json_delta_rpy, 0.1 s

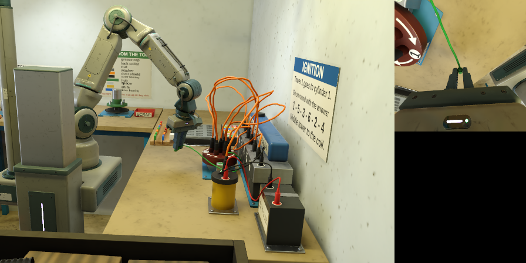R 156 -348 105, 18 17 -97, -70 71 0, 12. Base. Camera -1145 -524 512, 96 8 -26, 9 -99 4

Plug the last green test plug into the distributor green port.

{"arm": {"position": {"x": -4.5, "y": -2.8, "z": 3.0}, "rotation": {"roll": -2.1, "pitch": 1.3, "yaw": 3.2}, "grip": 0.00}}
